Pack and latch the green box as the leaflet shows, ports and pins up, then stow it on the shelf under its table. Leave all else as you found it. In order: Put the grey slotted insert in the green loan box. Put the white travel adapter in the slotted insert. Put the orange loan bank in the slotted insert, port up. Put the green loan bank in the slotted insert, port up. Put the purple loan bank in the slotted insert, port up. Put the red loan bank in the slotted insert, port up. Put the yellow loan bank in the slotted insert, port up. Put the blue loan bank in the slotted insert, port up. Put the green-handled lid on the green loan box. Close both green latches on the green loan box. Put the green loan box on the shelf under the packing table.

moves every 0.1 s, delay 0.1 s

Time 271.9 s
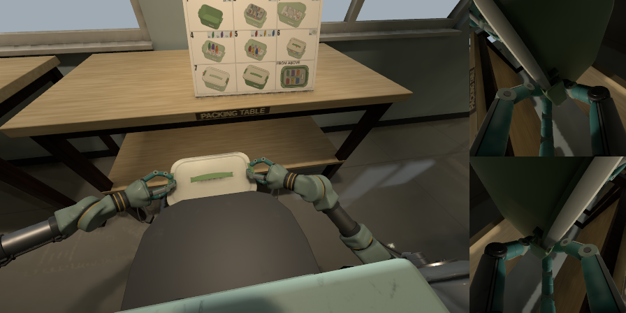C549 R517631342423534554472406520028t500470646i513506642m482510644e603631256 L442632329567534566476594476025t500531647i514492642m487491642e362582240 E491549

Lt500490497i502499501m498500501
Lt500488496i499500499m502501499
Rt501515495i498498499m507495497 Lt500486496i497501499m503502499
Rt501514495i499499499m505496497 Lt500486495i497502498m503502498
Rt501513496i500499500m504496498
Rt501512496i501500500m503497498 L501498499t500487496i499500500m501501499
R499497511t501512496 L499499511t500488496i500500501
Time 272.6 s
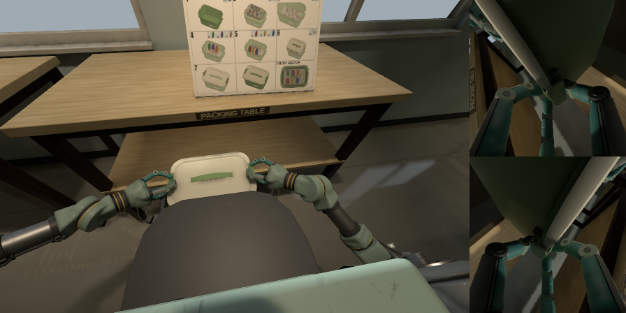C549 R517631342423534554472406520028t500469647i513506642m482510644e603631256 L442632329567534566476594476026t500531647i513493642m486491642e362582240 E491549

R496498527t501512496 L496499527
R494498543t501512496 L494498543
R492499551t501513495i499499499m504498498e482497545 L492497551i501499500m500501500
R492498553t501513495i498498499e482494547 L492497554t500489496m499500500
R491498553t501514495m504498498e481492546 L492496554m499500501
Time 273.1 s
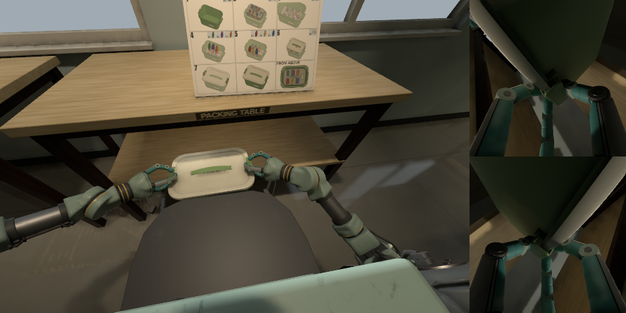C549 R516632353423534554472406520028t500469647i514506642m482509644e600631265 L440633339567534566476594476026t500531647i513492642m486491642e364579250 E491549

R491497553t501515495i497498499m505497498e479491545 L492496554
R491497553e477489545 L491496555t500487496i499501500m501502500
R492498554t501515495e476488545 L491496555t500486495i497502499m503503498
R491498554t501514495i498498499m505498499e474486544 L491496555m503502498
R492498554t501514495m504499499e472484544 L492496555t500487496i499500500m501501500
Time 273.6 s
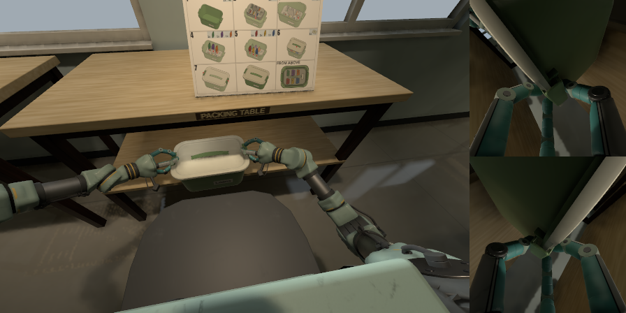C549 R512632373423534554472406520028t500469647i513506642m482509643e592627282 L436634360567534566476594476026t500531647i513492642m486492643e371573270 E491549

R491497553t501513495i499499499m503499499e470482543 L492497555i501499500m499500500
R492498552e469480542 L492498553t500488496
R492499549t501512496m503500500e468479540 L492499551i502499501m498500501
R493503539t501513495i499498499m503500499e472482532 L494502540m499501500
R496507525t501513495 L497506526t500487496i500501500m500501500
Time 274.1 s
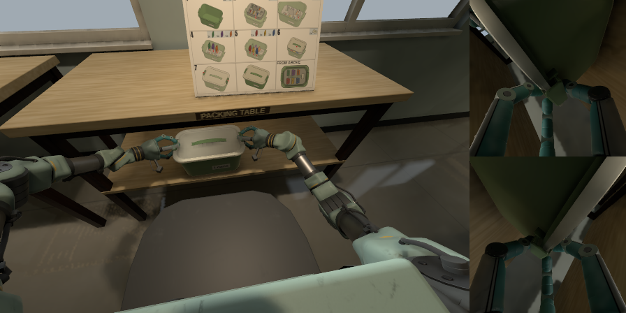C549 R509633394423534554473406520028t500469647i514506642m482509644e581621297 L433635381568534565476594476026t500531647i513492642m486491642e384571286 E491549

R498510512t501513495 L499509513i500501499
R499511504t501514495i498498498m504499499 L500510504t500488496
R499508500t501516494i496497498m505497499 L500509501i501499500
Rt501518493i494496497m507495498 Lt500491497i501499501m498503500
Rt501517493i494496497 Li500501500m499505500
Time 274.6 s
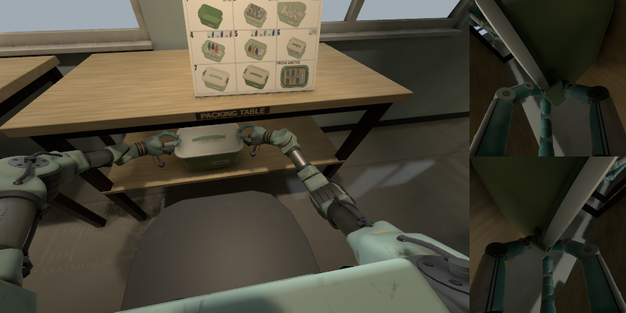C549 R508636402423533555473406519028t500470647i514506642m483511643e575619303 L432637389567533566475594477026t500528646i514492642m487488642e391576292 E491549

Rt501515494i495496497m506495498 Li498502499m499507500
Rt501514494m504495499 Lt500491498i496503499m500508500
R498504497 Lt500492498m499508500
R498505497t501512496i496497498m503495500 Lt500493498i497502499m501504500
R498503497t500506498i498498499m502498500 L501502498t500497499i499501499m500503500
R498500497t500499500i501500500m500500501 L501499498t500501500i501500500m499500500
R498499497t500498500i502500500m499501500 L501498498t500503500i502499500m498500500
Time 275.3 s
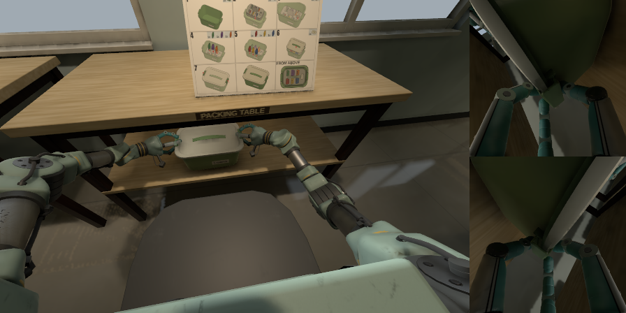C549 R508637403423533555473405519028t500470647i514507642m482512643e574619303 L431638389567533566475594477026t500526646i514491643m488485643e392577293 E491549

Rt500497500i503501500m497502500 Lt500503500i503499500m497499500
Rt500497500i504502500m497502500 Lt500503500i504498500m496498500
Rt500491500i513508503m490505502 Lt500509500i512493502m488495502
R505499499t500481499i522514504m482510503 L496499497t500520500i520489503m479492504
R511499500t500480499i525516503m478512502 L490499496t500522500i525486503m474490504
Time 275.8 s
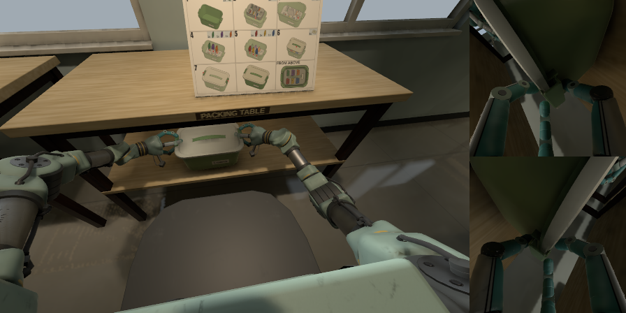C549 R507637402423534554472406520046t500462647i523512644m475516645e575618303 L432637389567534566475594477044t500536647i523486644m479482644e392576292 E491549

R521498497t500489499m483509501 L482498490t500513500m480492502
R529497491t500497500i510506500 L476497482t500505500i511494500m488496500
R534496477i505503500m495502500 L476496468
R535496463 L478496454
R530497447 L488497441
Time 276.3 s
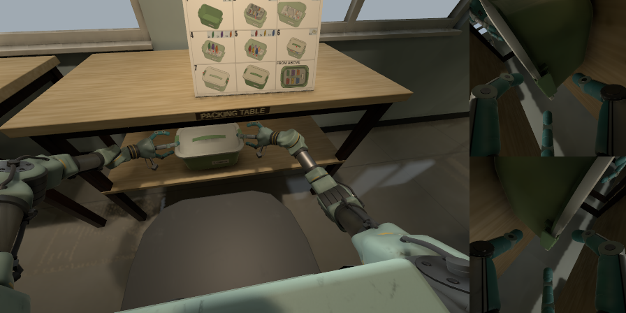C549 R516636399423534554472406520088t500447646i545526646m455526646e581619300 L424637383567534566475594476088t500553647i545474647m455474647e387574288 E491549

R524497435 L498497431m499500500
R517498427 L507498425
R514498424 L511498423
R510498439 L510498438
R506498462 L507497461
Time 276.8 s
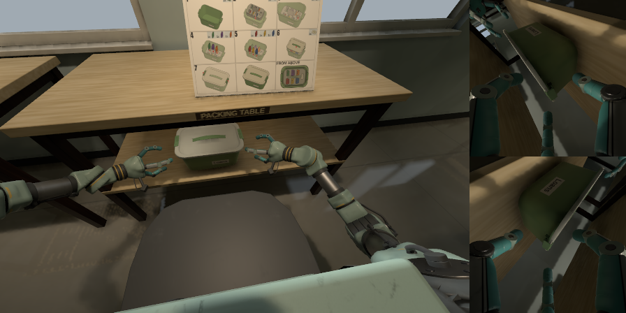C549 R525636374424535554472406520089t500447646i546526646m454526646e598625281 L424637356566534566475594476089t500553647i545474646m454474647e370571268 E491549

R502498482
hold
hold
hold
hold
hold
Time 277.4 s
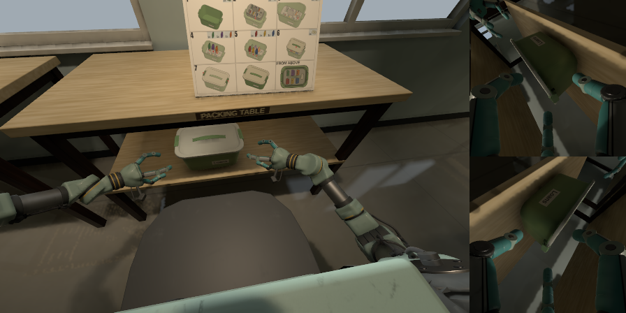C549 R526636367423534554472406520089t500447646i546526646m454526646e602626273 L425637350567534566476594476089t500553647i545474646m454474647e366571261 E491549

L500499500
L499499500
hold
L500499500
L500499500
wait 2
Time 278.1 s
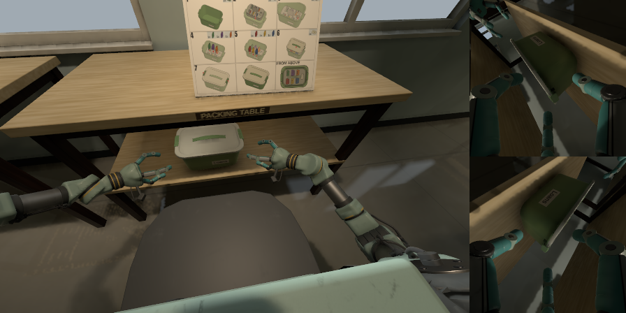C549 R526636367423534554472406520089t500447646i546526646m454526646e602626273 L425637350567534566475594476089t500553647i545474646m454474647e366571261 E491549

hold
hold
hold
hold
hold
